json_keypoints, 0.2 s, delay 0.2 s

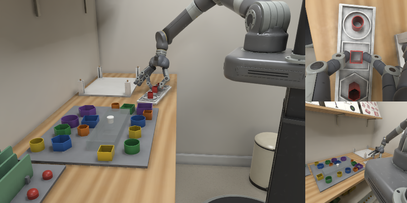R 604 -224 59, -2 43 -90, 99 15 5, 26, tips 0 -25 176, 30 108 169, 0 24 178, -30 108 169. Camera -11 1010 472, 43 -83 -35, -89 -46 -1
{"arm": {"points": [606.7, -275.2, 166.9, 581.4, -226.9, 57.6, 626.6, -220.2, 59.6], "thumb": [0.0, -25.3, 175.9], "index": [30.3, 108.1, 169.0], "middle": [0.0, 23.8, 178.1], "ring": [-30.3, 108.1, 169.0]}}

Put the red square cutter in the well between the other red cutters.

{"arm": {"points": [606.6, -275.1, 160.9, 582.1, -227.0, 51.4, 626.1, -220.4, 53.5], "thumb": [0.0, -25.9, 175.9], "index": [30.3, 108.1, 168.9], "middle": [0.0, 24.3, 178.1]}}
